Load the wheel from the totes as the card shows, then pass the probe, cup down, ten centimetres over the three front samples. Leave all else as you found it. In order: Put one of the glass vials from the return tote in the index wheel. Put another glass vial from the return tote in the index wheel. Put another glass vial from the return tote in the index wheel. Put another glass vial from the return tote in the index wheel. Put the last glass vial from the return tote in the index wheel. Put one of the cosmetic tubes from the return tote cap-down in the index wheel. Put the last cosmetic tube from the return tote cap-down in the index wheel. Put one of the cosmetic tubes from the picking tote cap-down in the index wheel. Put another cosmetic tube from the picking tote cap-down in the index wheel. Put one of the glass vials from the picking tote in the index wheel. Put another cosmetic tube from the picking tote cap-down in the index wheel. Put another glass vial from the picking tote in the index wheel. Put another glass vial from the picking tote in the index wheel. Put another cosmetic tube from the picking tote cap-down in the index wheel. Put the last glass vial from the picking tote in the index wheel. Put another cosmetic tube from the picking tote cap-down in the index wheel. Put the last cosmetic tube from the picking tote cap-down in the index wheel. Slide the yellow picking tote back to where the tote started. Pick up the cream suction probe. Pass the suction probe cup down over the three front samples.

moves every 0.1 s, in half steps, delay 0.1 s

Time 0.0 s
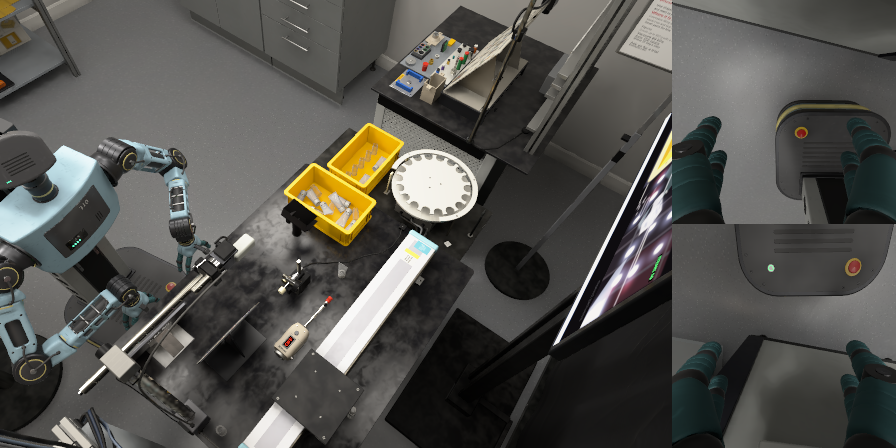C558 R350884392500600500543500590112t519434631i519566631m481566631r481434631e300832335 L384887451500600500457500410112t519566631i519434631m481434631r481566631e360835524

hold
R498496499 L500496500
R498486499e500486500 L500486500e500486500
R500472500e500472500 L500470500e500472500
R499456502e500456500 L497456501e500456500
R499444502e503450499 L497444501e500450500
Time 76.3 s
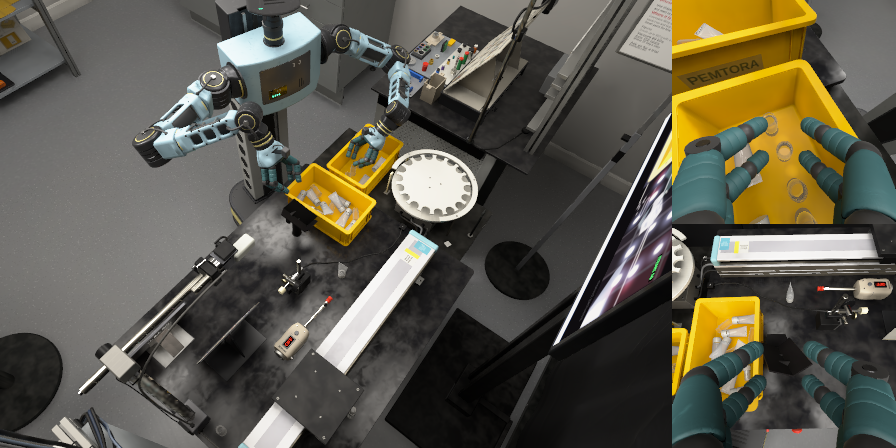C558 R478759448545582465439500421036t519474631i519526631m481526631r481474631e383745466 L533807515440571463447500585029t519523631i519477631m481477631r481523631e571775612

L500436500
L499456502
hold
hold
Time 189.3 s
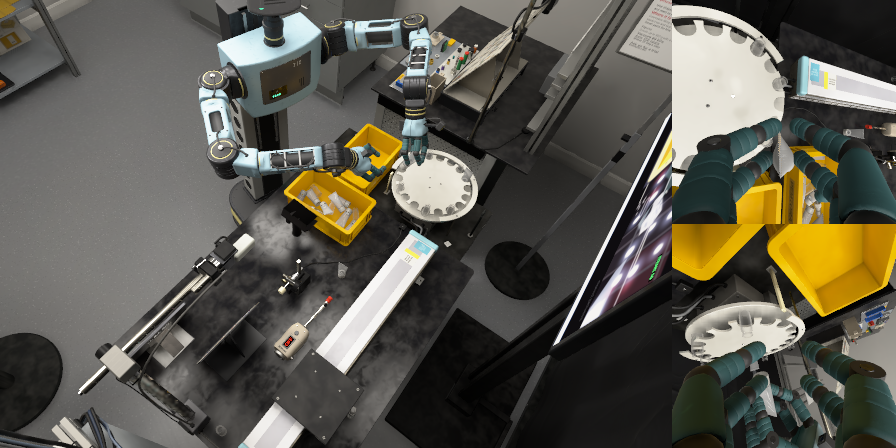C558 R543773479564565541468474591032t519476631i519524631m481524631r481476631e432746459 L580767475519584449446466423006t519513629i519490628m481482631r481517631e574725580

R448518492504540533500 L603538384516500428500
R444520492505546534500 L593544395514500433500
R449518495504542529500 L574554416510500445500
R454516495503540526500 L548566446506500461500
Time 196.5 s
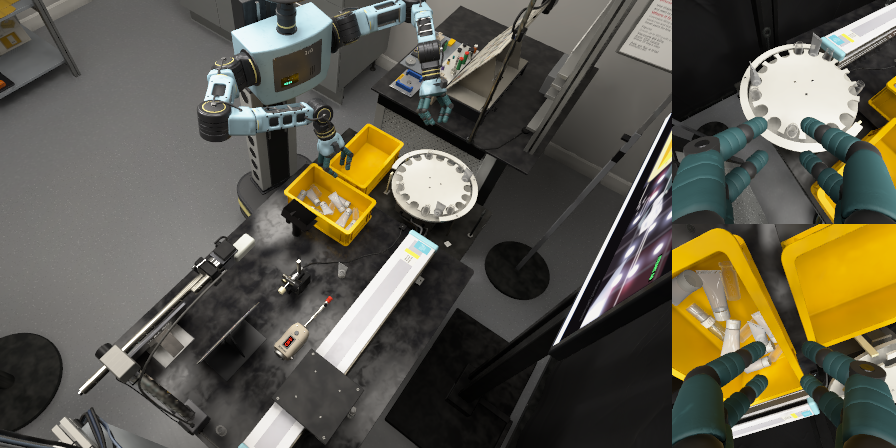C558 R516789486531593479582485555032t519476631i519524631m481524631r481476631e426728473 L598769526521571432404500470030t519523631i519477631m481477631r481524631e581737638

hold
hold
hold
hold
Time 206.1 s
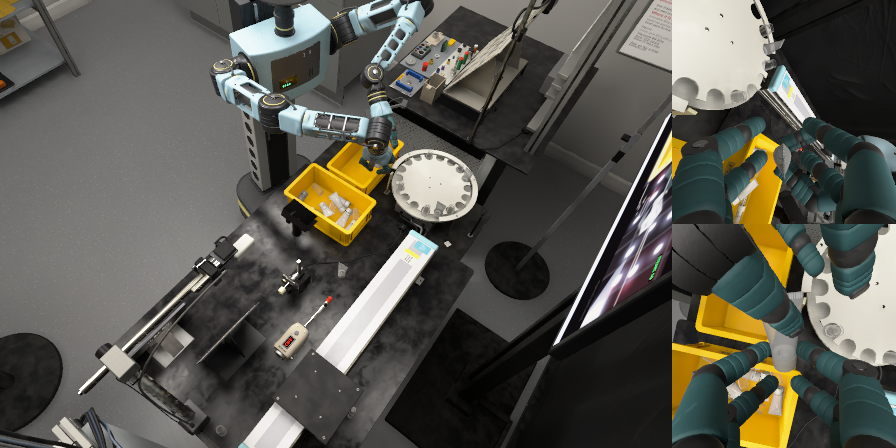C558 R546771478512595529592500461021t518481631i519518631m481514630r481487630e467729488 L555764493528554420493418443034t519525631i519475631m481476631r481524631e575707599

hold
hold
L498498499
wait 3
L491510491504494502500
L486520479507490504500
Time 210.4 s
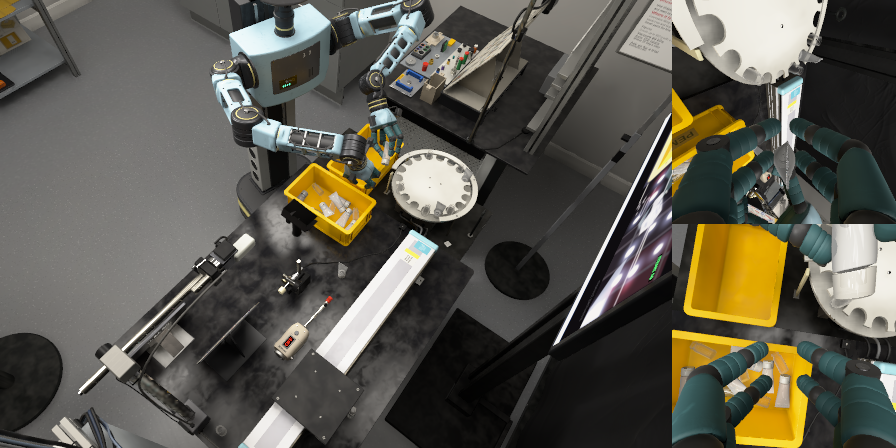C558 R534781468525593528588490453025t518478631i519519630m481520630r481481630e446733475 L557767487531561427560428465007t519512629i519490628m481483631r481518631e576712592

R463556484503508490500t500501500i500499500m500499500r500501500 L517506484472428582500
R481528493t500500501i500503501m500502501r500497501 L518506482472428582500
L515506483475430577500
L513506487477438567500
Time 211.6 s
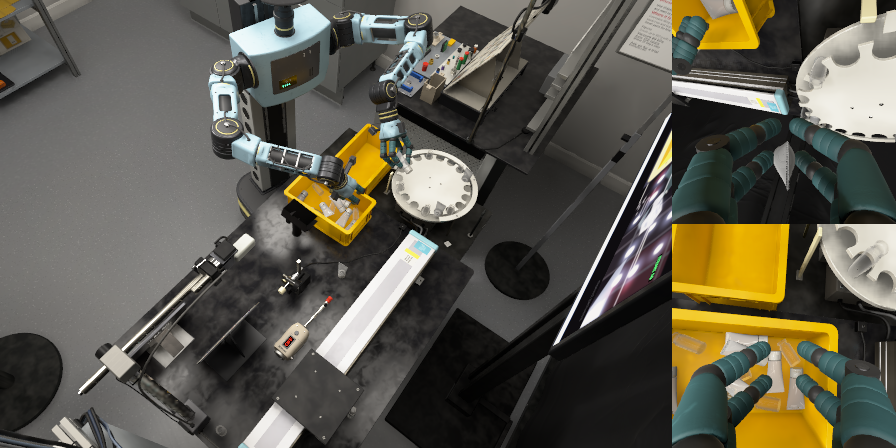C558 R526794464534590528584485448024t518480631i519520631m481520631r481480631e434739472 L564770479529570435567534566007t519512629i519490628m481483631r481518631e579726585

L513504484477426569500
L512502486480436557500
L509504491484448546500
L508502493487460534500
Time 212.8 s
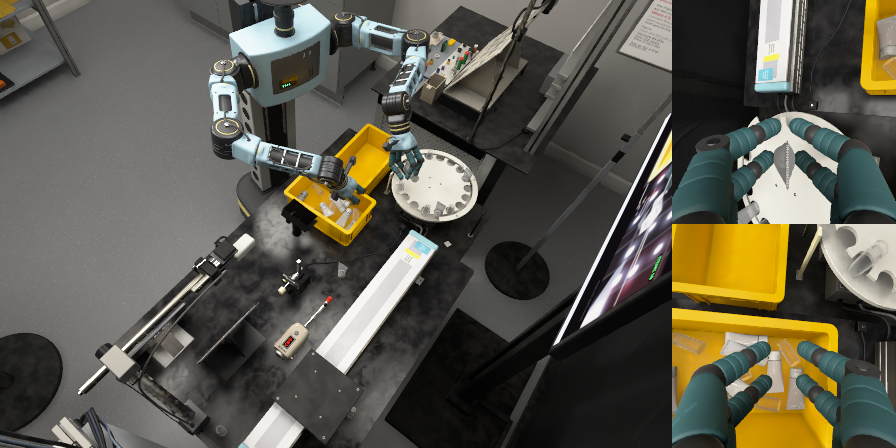C558 R527794464534590528584485448024t518480631i519520631m481520631r481480631e434739472 L571773470526578443420551533007t519512629i519490628m481483631r481518631e577736575

L517506484477412564500
L515508483478414561500
L513516487482426554500e488514480
L510532489486442542500
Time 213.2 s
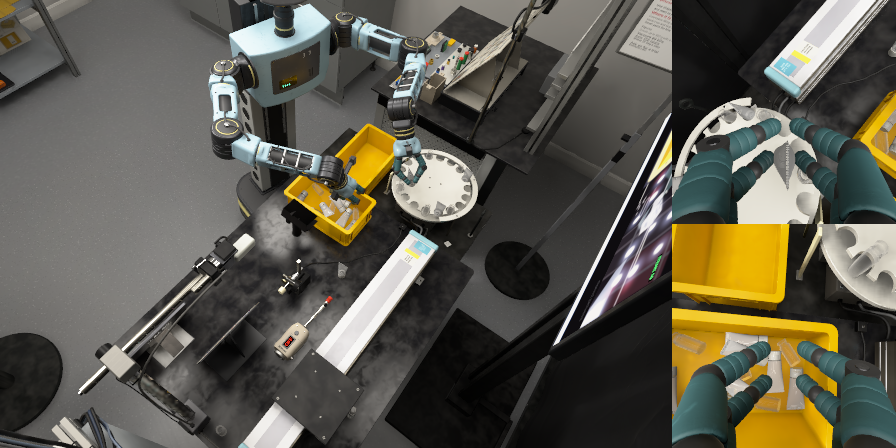C558 R527794464534590528584485448024t518480631i519520631m481520631r481480631e434739472 L573774467525580446403520486006t519512629i519490628m481483631r481518631e575739572

L505550494490460529500
L501562498495478515500
L500554500496490507500
L501532503
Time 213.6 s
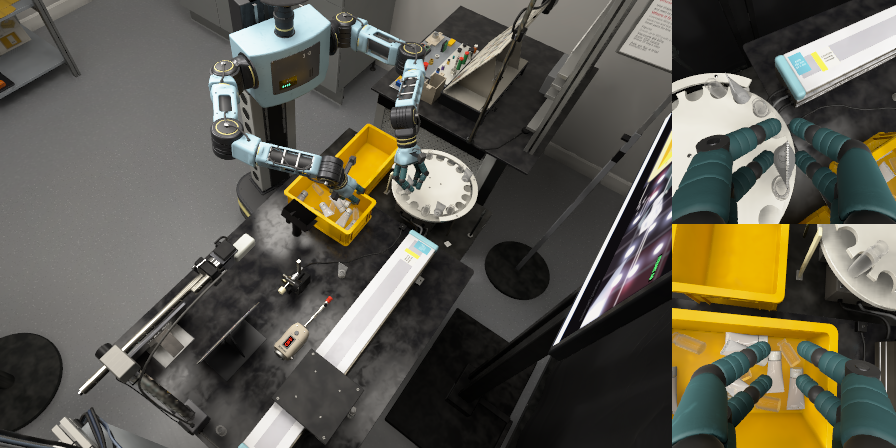C558 R527794464534590528584485448024t518480631i519520631m481520631r481480631e434740472 L575784465523582448410498457006t519512629i519490628m481483631r481518631e574744570

hold
hold
hold
R497500505507500513500t500496500i500504500m500505500r500496500
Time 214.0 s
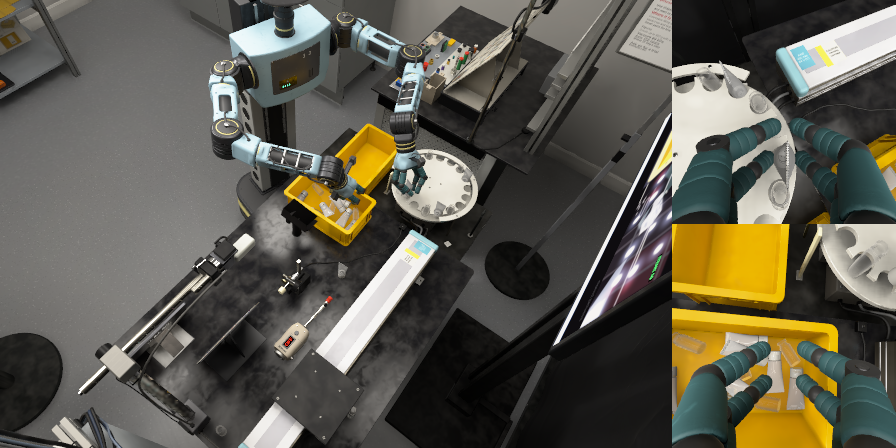C558 R526794464534590528584485448024t518480631i519520631m481520631r481480631e434740472 L575786466523582447410497456006t519512629i519490628m481483631r481518631e574745570

R497500510514498525500
R499500515522498536500m500504500r500496500 L499500502
R501502516523498539500
R499518515518498531500 L499502506496500504500
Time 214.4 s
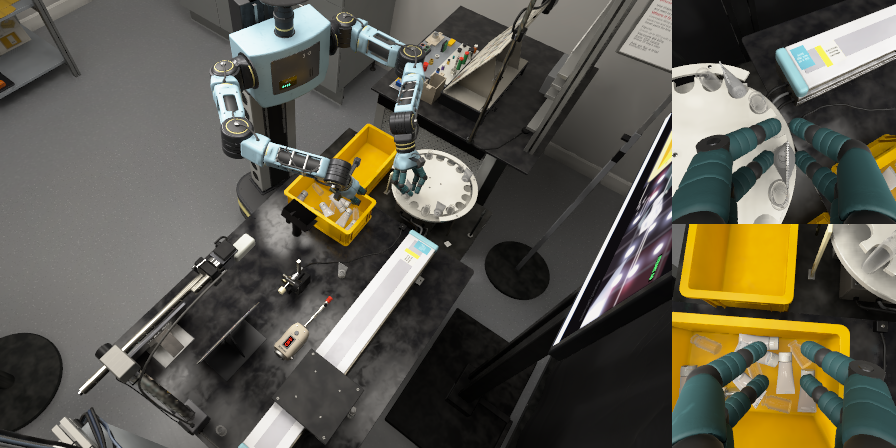C558 R526794466520591537585502448031t518476631i519523631m481524631r481476631e441740473 L575786465523582447410497456006t519512629i519490628m481483631r481518631e574745570

R498538513511498519500 L498506508492500507500
R496564507504500509500 L498518508492500507500
R498584504e518536509 L498530504
R497590501 L497538501
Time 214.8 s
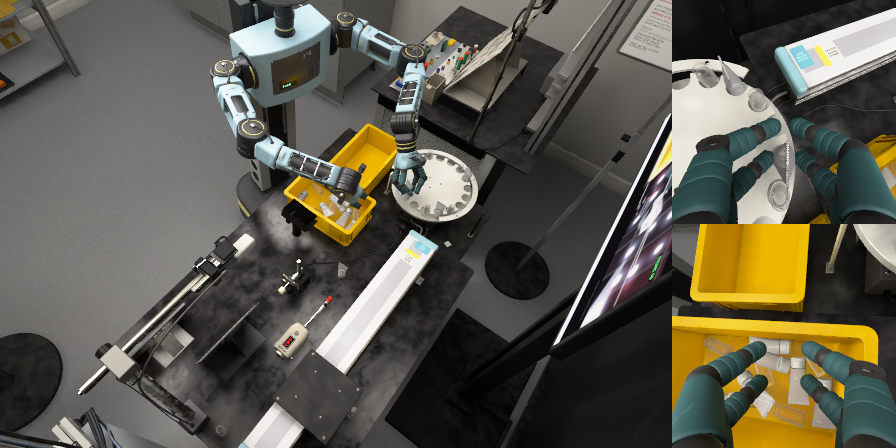C558 R526801467509590543585516449031t518476631i519524631m481524631r481476631e451743476 L575788466521580444410493457006t519512629i519490628m481483631r481518631e576746573

R497586501 L497538501
R497570501 L498528504
R498554504t500506500i500495500m500495500r500505500
R498532504 Lt500502500i500497501m500505498r500495498
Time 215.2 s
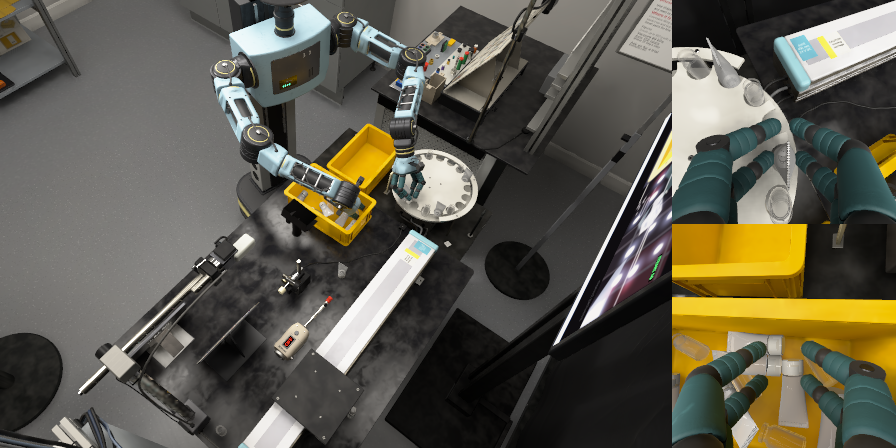C558 R526816467509590544585516449030t518477631i519523631m481524631r481476631e453751477 L575794466520580444410493457006t519512629i519490628m481484630r481518631e576749573

Rt500506500m500495500 Lt500507501i500491502m500498500r500501499
Ri500495500m500495500r500504500 Lt500510502i500488503m500494501r500504500
Ri500499500m500499500r500501500 Li500489502m500492501r500504500
Rt500505498i500494498m500494498r500506498 Lt500505501m500491502r500504501
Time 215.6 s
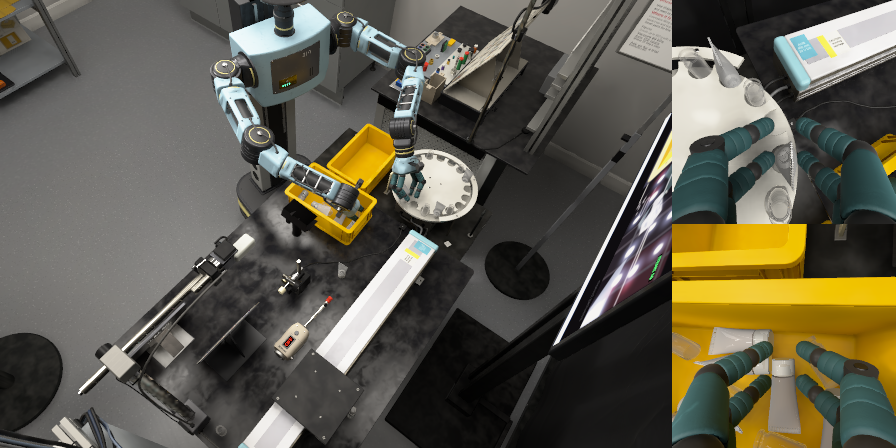C558 R526818467510590543585515449019t518483631i519518631m481519631r481480631e454752478 L575794466520580444410493457022t519520631i519482630m481483630r481521631e576749573

Rt500507497i500491497m500491497r500510497 Lm500490502r500502500
Rm500491497 Lm500489502
Rt500504499m500491498r500510497 Lm500489503
Lm500488503
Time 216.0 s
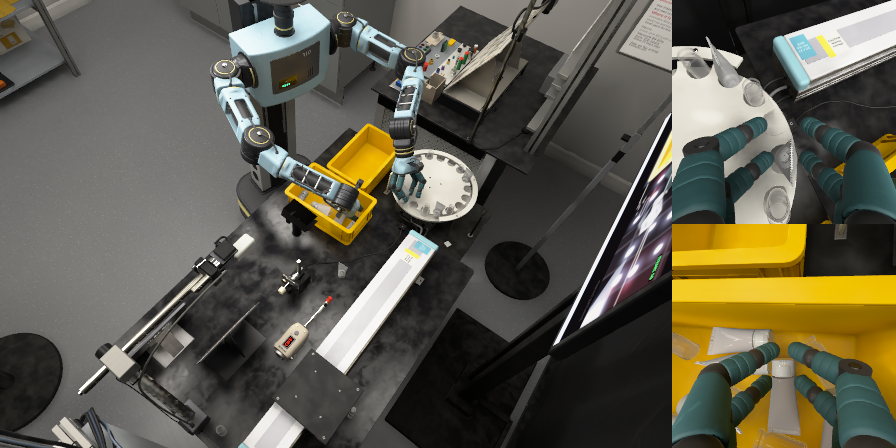C558 R526818467510590543585515449005t518489629i519510628m481518630r481481631e454752478 L574794466520580444410493457030t519523631i519477631m481482629r481524631e576749573

Lm500487503
Rt500494502i500507503m500498501r500503501 Lm500486503
Lm500486503
Lm500485503
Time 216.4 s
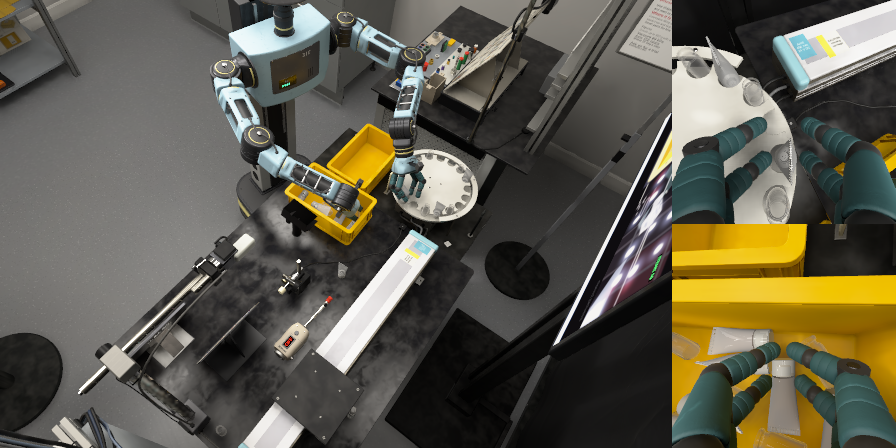C558 R526818467510590543585515449008t518488630i519512629m481518631r481481631e454752478 L574794466520580444410493457030t519523631i519477631m481480630r481524631e576749573

Rm500497501r500505500
Rr500506499 Lm500485503
hold
Rm500496500r500507498 Lm500486503
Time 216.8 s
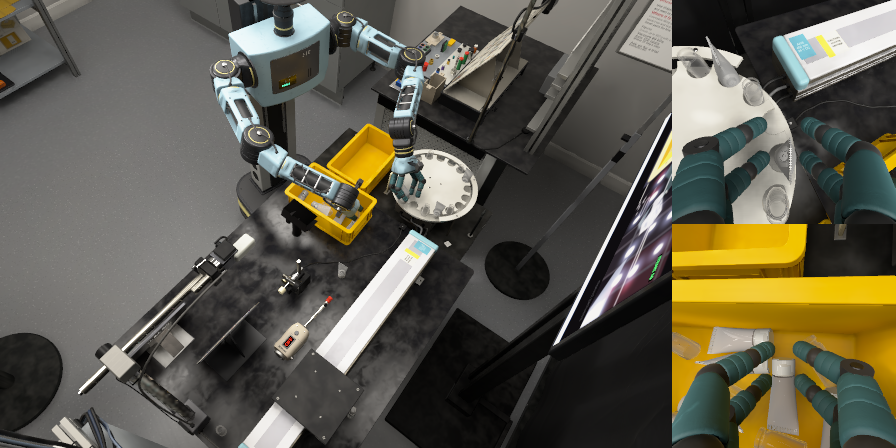C558 R526818467510590543585515449016t518484631i519516631m481518632r481481633e454752478 L574793466520580444410493457030t519523631i519477631m481478630r481524631e576749573

Lm500486503
Rm500496499r500508497 Lm500486503
Lt500495500i500504500m500497502r500495500
L502504501m500502501
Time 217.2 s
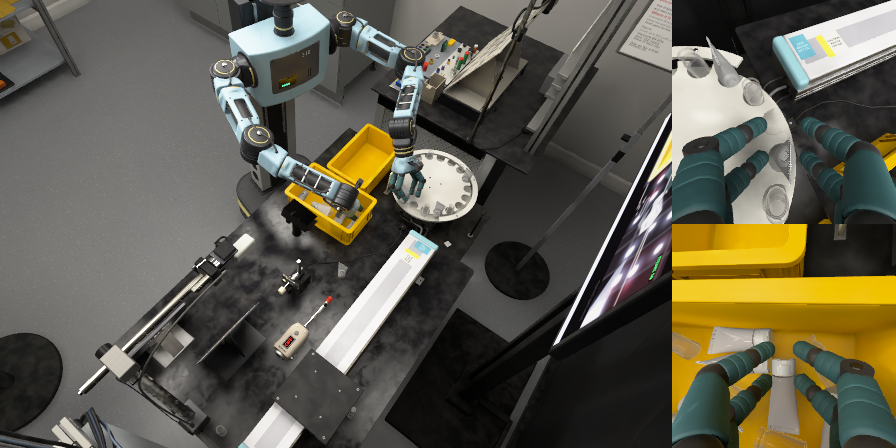C558 R526818467510590542585515449016t518484631i519516631m481518632r481481632e454752478 L574793466520580444410493457030t519523631i519477631m481477631r481523631e576749573

Rm500495498r500508496 L498500499t500495500i500504500m500504500
Rm500495499r500509496 L496498498i500504500m500504500r500496500
Rm500495499 Lt500496499i500504499m500505499r500495499
Rr500510496 Lt500493498i500509497m500510497r500490497
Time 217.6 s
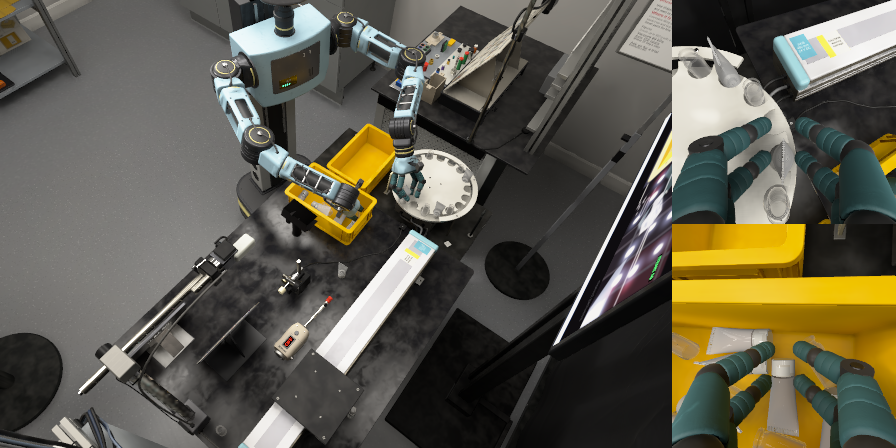C558 R526818467510590543585515449016t518484631i519516631m481517631r481481631e454752478 L574793466520581444410493457020t519517631i519481631m481480631r481518631e576749572

Rr500511496 Li500509497m500510497
Rm500495499 L500498504t500502500i500499501m500502500r500500501
Rr500512496 L503498504
Rm500494499 L504498504t500505502m500502501
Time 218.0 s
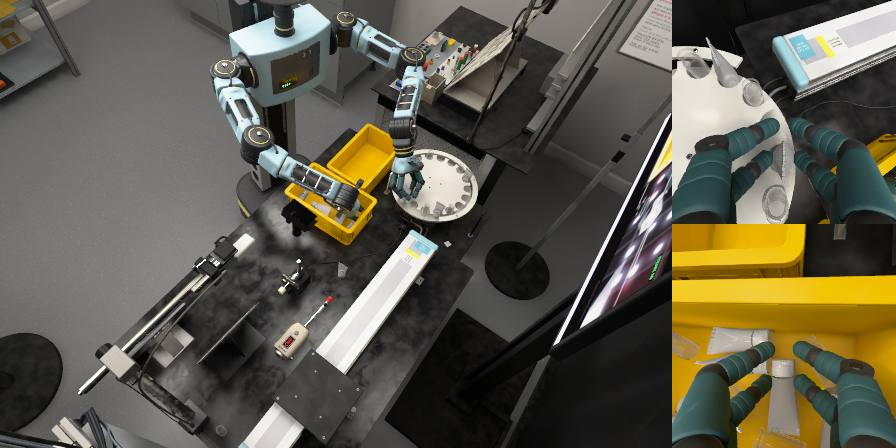C558 R526818467510590543585515449016t518484631i519516631m481517631r481482631e453752477 L574793466520580444410492457010t519514630i519487629m481482631r481518631e576749573

L504498504t500502501
Rr500513496 Lr500498499
Lt500506500i500494500m500496500r500504499
Rr500513496 L501500503i500494500m500495499r500505499
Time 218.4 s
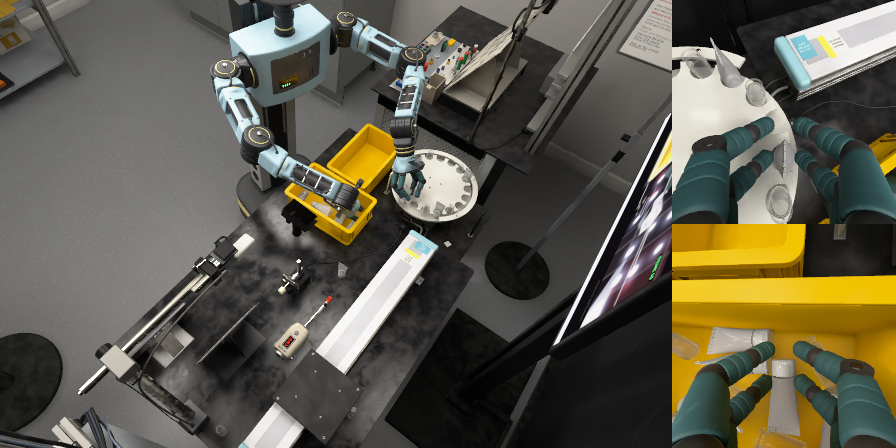C558 R526818467510590543585515449016t518484631i519516631m481517631r481482631e453752477 L575793467520580444410492457018t519517631i519483631m481482632r481519632e576749573

Rm500493499r500514496 Lm500494499r500505499
Li500497500m500497499
Lm500499500r500501500
Rr500514496
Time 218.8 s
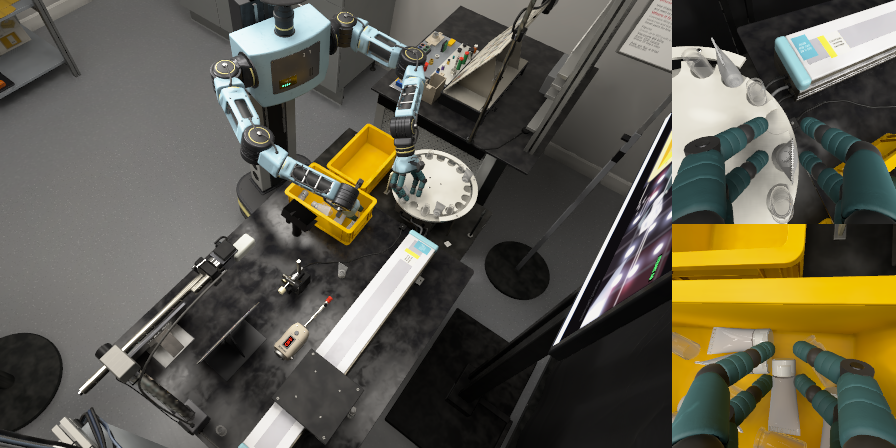C558 R526818467510590543584515449016t518484631i519516631m481517632r481482632e453752477 L575793467520580444410492457029t519523631i519478631m481477631r481524631e576749573

Rm500492498r500515495
hold
hold
R498482504 L500478500
R498460504m500491498r500516494 L500454500
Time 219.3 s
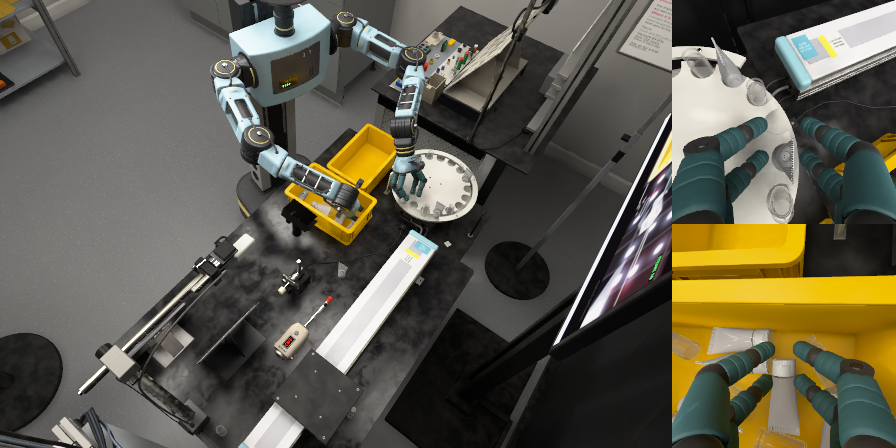C558 R526818467509590543584515449016t518484631i519516631m481518632r481483632e453752477 L575793467520580444410492457030t519523631i519477631m481477631r481524631e576749573

R498428504 L499424502e500466496
R498410504e498476495 L496410503e496458494
R496412503m500488496 L496412503
R496430503m500487495 L496430503
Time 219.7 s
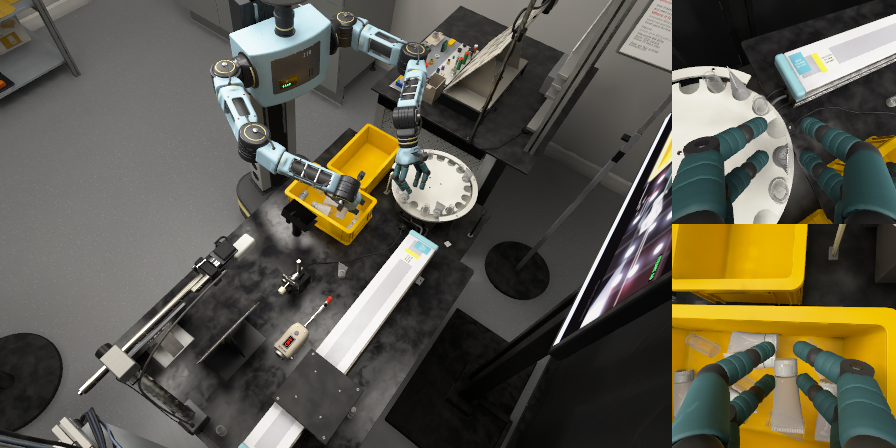C558 R526804467510590543585515449016t518484631i519516631m481520633r481485631e451747476 L575779467520580444410492457030t519523631i519477631m481477631r481524631e576742573

R497458501m500486495 L499458502
R499480502m500485494e509472504 L499480502e496494498
Rr500513495
Rm500484494
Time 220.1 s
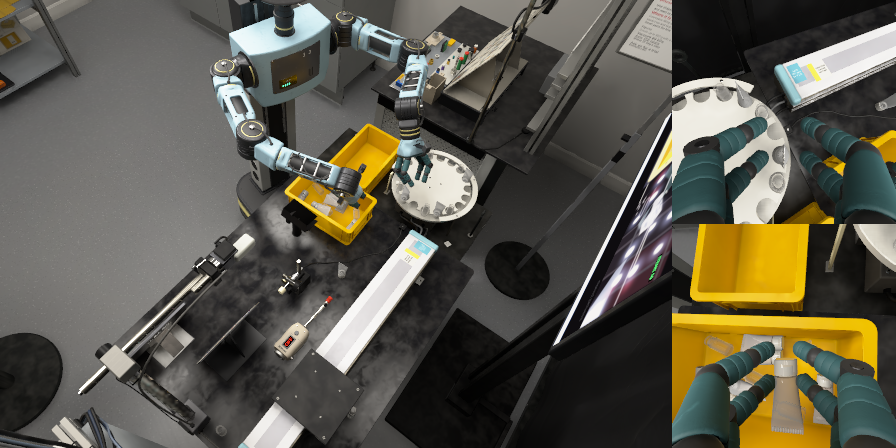C558 R526799467509590543585516449016t518484631i519516631m481520632r481485631e451745476 L575774467520581444410492457030t519523631i519477631m481477631r481524631e576740573

Rm500484494
hold
R498496504m500483493
R500478504498496499500 L498496504500504504500
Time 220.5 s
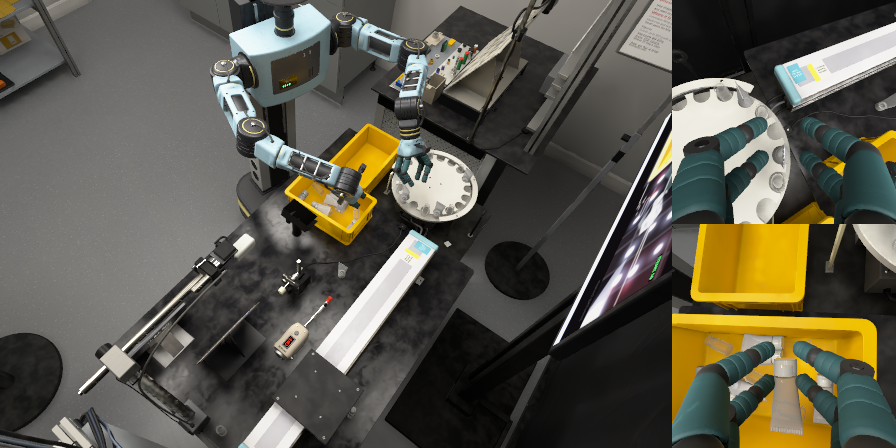C558 R526799467509590543585516449016t518484631i519516631m481519632r481484631e451742476 L575773467520580444410492457030t519523631i519477631m481477631r481524631e576740573

R501456507496490496500m500482493 L495492506499510511500
R506446514486476488500 L490486511497518519500
R512448521478460482500m500482493r500514494 L488482514496524525500
R518456531466440474500 L484478519495530531500
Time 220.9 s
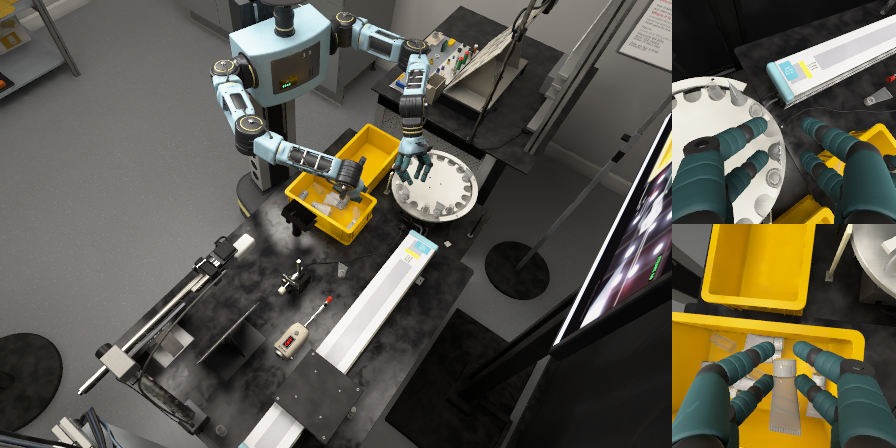C558 R527792468510591539589510456016t518484631i519516631m481518631r481483631e450740476 L574772467511581443408486463030t519523631i519477631m481477631r481524631e577741574

R522458536461426471500m500482493e496468503 L481474520495536538500t500502500i500498500m500498500r500501500
R520466535462430474500m500482493e498466504 L480472521495540542500
R517472529469442482500 L478470521495542542500
R514478525475452487500m500482493r500516494 L478470521494542544500
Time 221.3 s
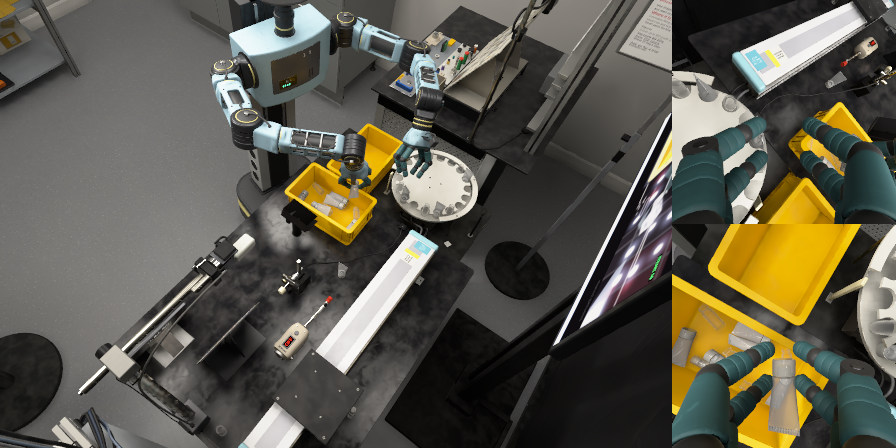C558 R530786474512597522599489495016t518484631i519516631m481517631r481482631e448734476 L570768471480579441408464483033t519525631i519476631m481476631r481524631e579744577

R513480522477456488500 L477470520495542545500
R514478525472448488500m500482493r500517493 L477474520495542545500
R517474529467440490500 L477472520495542542500
R515474528468444493500 L476476517494538539500
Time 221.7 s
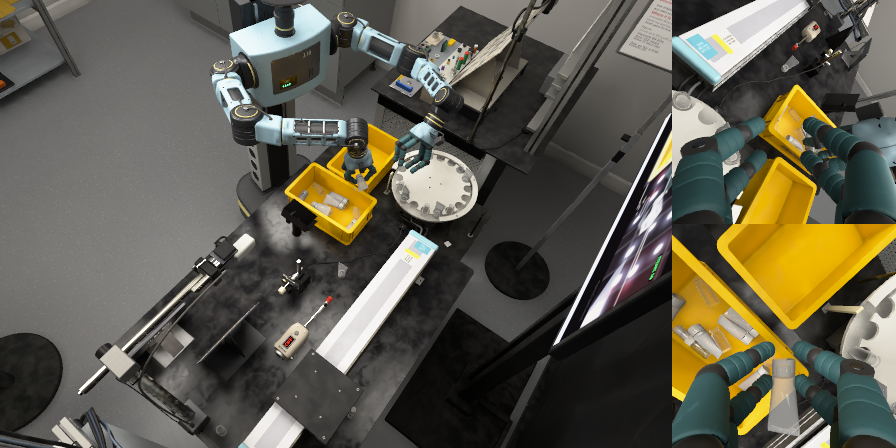C558 R534782478514599508593484532016t518484631i519516631m481517631r481482631e449729477 L565762474443565450422439510034t519525631i519475631m481475631r481524631e576748573

R512478524473454495500 L478480516495534536500
R512480521474454498500r500518493e512478513 L477488515497528528500
R514476525469446500500m500481493 L473496513498522521500
R520470532461432503500 L469504513499516515500
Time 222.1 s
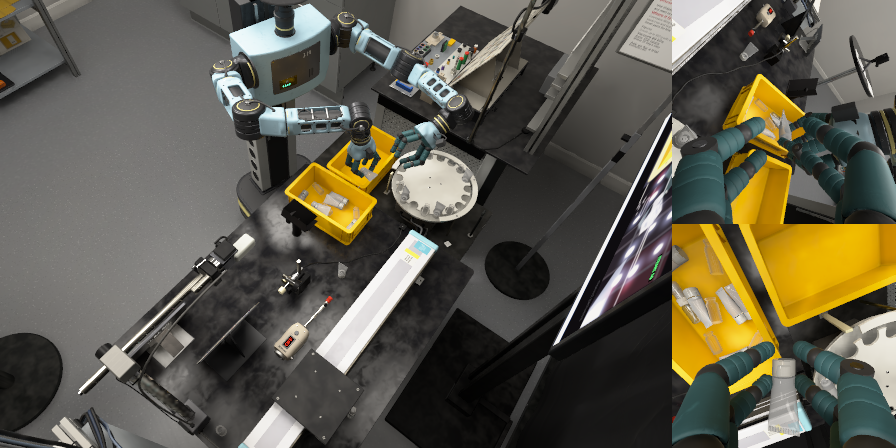C558 R536778481515599497581489557016t518484631i519516631m481517631r481482631e451727479 L562759477425553460436427523034t519525631i519475631m481475631r481524631e572747567

R523466539455422504500 L468512515499510511500
R520468537459428506500r500519492 L470514514499506506500
R515476528468444506500m500481492 L476516512
R507486517480468504500 L483510507
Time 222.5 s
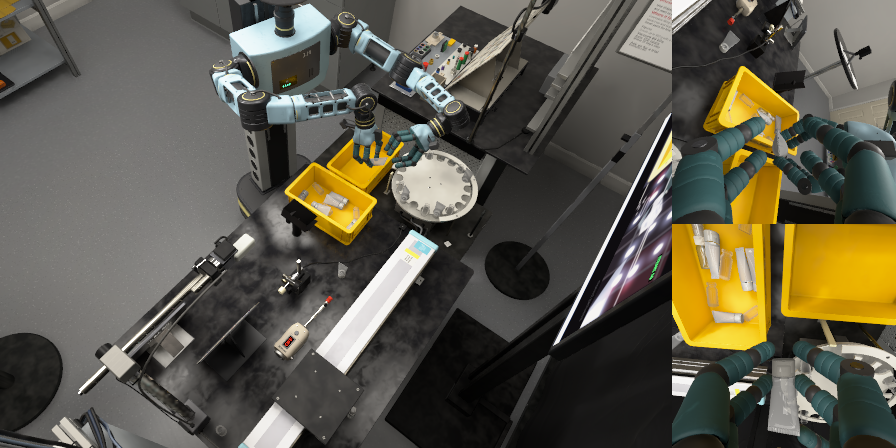C558 R540773487518596478546511588016t518484631i519516631m481517631r481482631e455721483 L557761479419547464443423528034t519525631i519475631m481475631r481524631e572752568

R504494506490486502500r500520492
R499498502 L495500502500502500500
hold
hold
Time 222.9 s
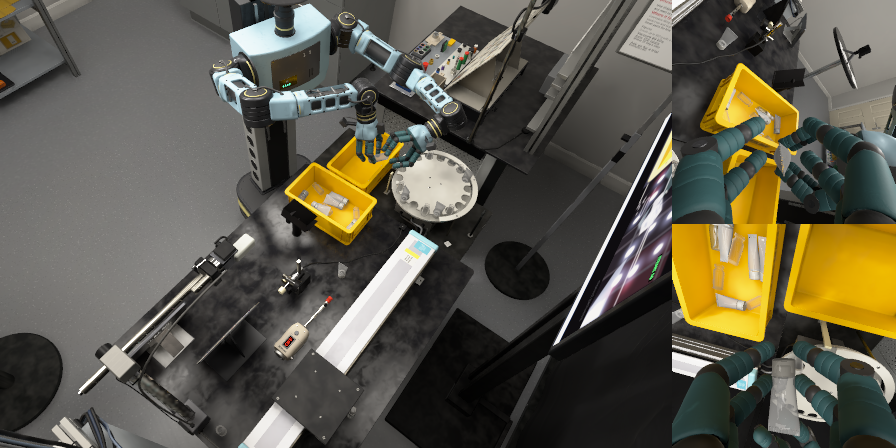C558 R541772488519595475540515590016t518484631i519516631m481517631r481482631e456720484 L556762479419547465443423528034t519525631i519475631m481475631r481524631e572753569

Rm500480492r500521491
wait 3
Rm500480491r500522491 L496498504
hold
hold
L496500503
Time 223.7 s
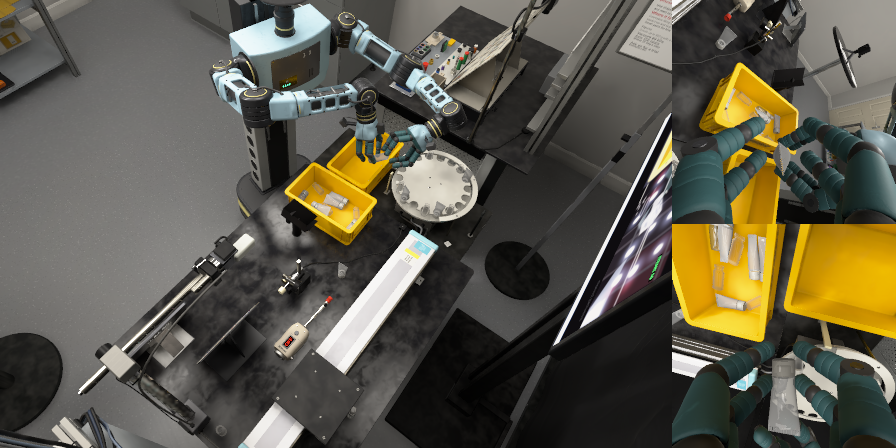C558 R541772488519595476541515590016t518484631i519516631m481517631r481482631e456720484 L556762479419547465443423528034t519525631i519475631m481475631r481524631e573753569

Rr500523490
hold
L490504502504496497500
Rm500479491 L478516504510490489500
Rr500524490 L467526508513488487500e517508524
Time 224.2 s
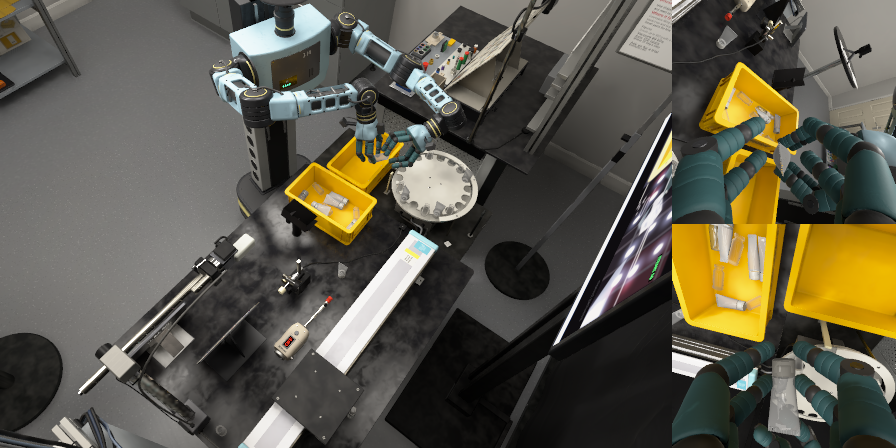C558 R541772488519595476541515590016t518484631i519516631m481517631r481482631e456720484 L555763479420548465442423526034t519525631i519475631m481475631r481524631e573753569

L462532512510492489500
L468526511504496496500
Rr500524489 L480516508
hold
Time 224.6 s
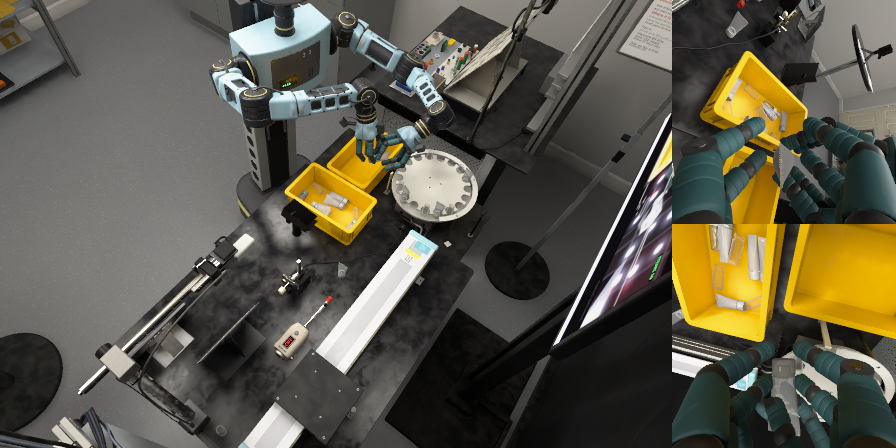C558 R541772488519595475541515590016t518484631i519516631m481517631r481483631e456720484 L549768481425555464436425519034t519525631i519475631m481475631r481524631e576755574

Rm500479490r500525489
Lt500495500i500505500m500505500r500495500
hold
Rm500478490 Lt500495500m500506500r500495500
Lt500495500i500505500m500506500r500495500
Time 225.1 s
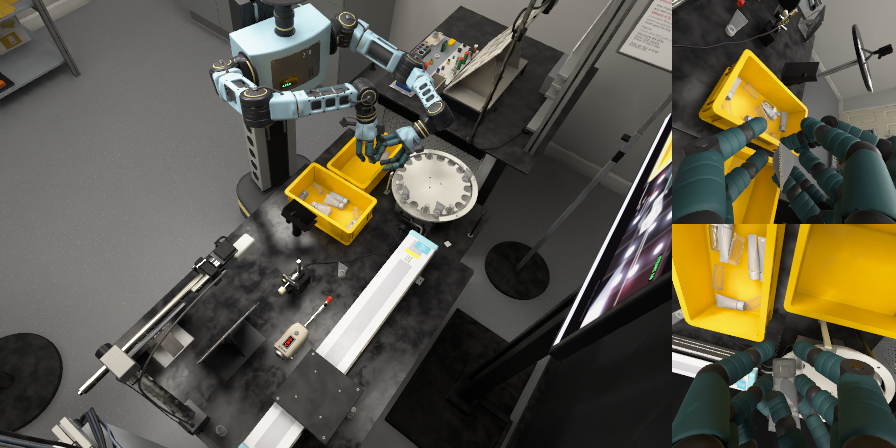C558 R541772488519595476541515590016t518484631i519516631m481517631r481483631e456720484 L549768481424554464437425519027t519521631i519478631m481478631r481522631e576756574

Rr500525488 Lt500495500i500505500m500505500r500495500
Rm500477490 Lt500499500i500501500m500501500r500499500
Lt500498499i500504499m500506498r500495499
Lt500496498i500507497m500510496r500491497
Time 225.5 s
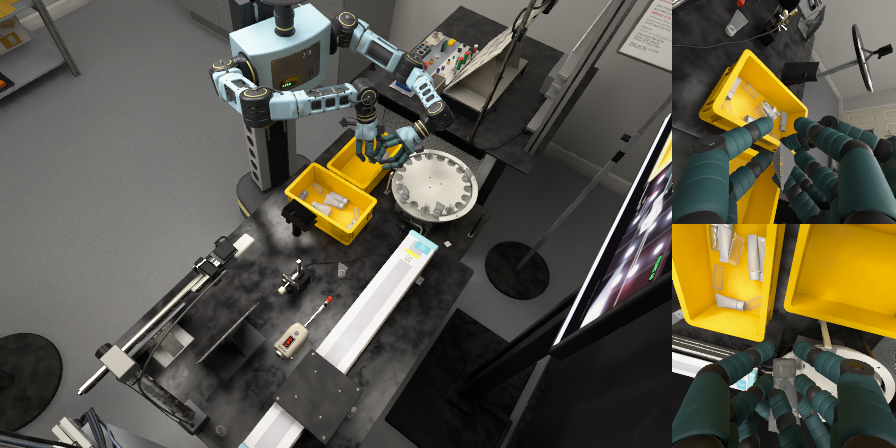C558 R541772488519595475541515590016t518484631i519516631m481517631r481483631e456720484 L549768481424554464437425519018t519516631i519483631m481481632r481518631e576756574

hold
Lt500495498i500507497m500511496r500490496
Rm500476489 Li500504499
hold
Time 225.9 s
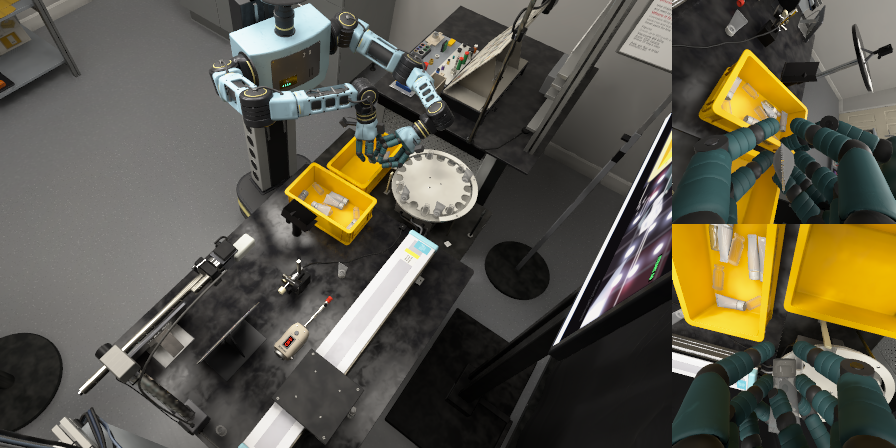C558 R541772488519595475541515590016t518484631i519516631m481517631r481483631e456720484 L549768481424554464437425519007t519513629i519489628m481483631r481517631e576756574

Lt500499500
Rr500526488
Rt500492500i500508500m500484491r500517490
Rm500485491r500516490 Lt500505502i500493503m500502500r500499500
Rt500493500m500486492r500515491
Rm500487493r500513492 Lm500503500r500498500
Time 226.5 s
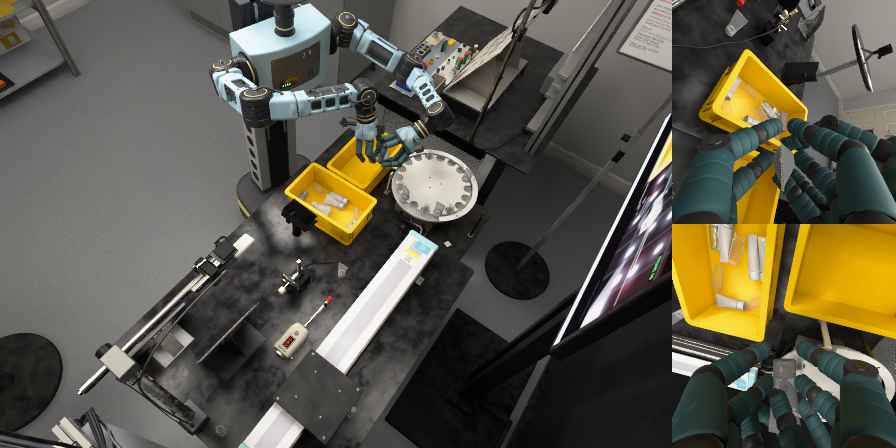C558 R541772488519595475541515590026t518479631i519521631m481518630r481483630e456720484 L549768481424554464437425519005t519511629i519490628m481483631r481517631e576756574

Rm500488495r500512494 Lt500502501r500496500
Rm500489495r500511495
Rm500490496r500510496 Lm500504500r500495500
Rm500492497r500509497 Lr500494499
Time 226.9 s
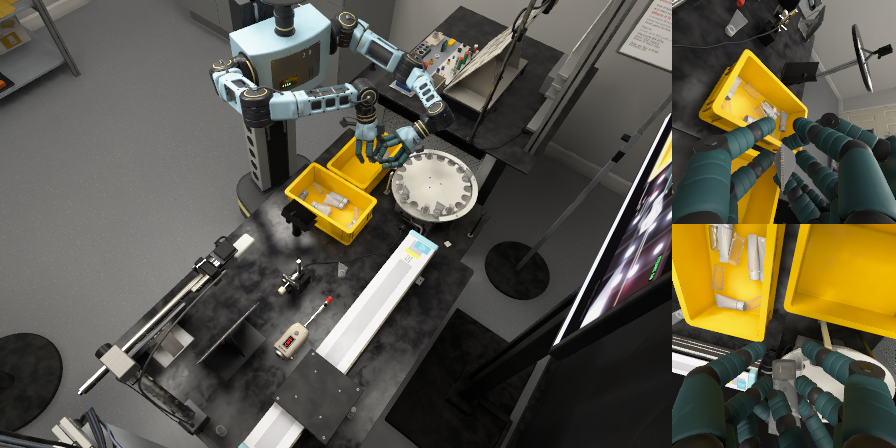C558 R541772488518595476541515590032t518476631i519524631m481518629r481483629e456720484 L549768481424554464437425519015t519516631i519485631m481483631r481519632e576756574

Rm500493498r500508497 Lm500504499
Rm500494498r500507498 Lr500493498
Rm500495499r500505499
Rm500496499r500504499 Lm500505498r500492497
